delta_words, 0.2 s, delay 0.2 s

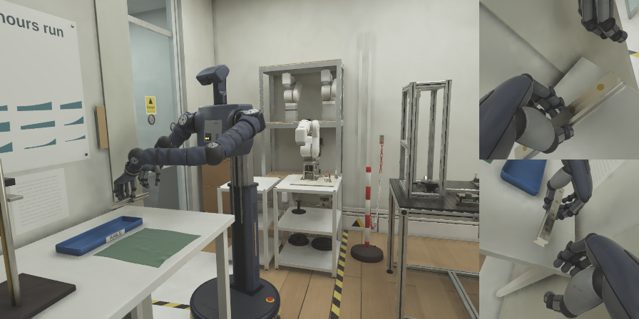R -443 323 1500, 0 100 0, -62 0 -79, 38, tips 15 21 124, 21 73 125, 4 73 125, -12 74 122, -28 76 109. L -500 350 1340, 0 100 -1, 80 0 -60, 16, tips 17 -29 125, 22 -61 126, 4 -60 125, -13 -58 122, -27 -56 109. Base. Camera 421, -1 14 99, 100 4 0

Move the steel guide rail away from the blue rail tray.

R right 1 tipaway 0 open 1t500499500i500500500m500500500r500500500l500499500 L right 59 up 16 near 8 ccw 16 close 15t499459480i497523490m500511495r501508497l500499500 B500500500
